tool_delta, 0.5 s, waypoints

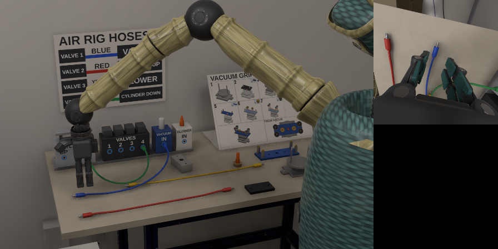R -329 830 1525, 0 100 0, -22 0 98, 41. Camera 1745, 0 39 92, 100 0 0

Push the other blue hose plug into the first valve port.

R499493544500500500489
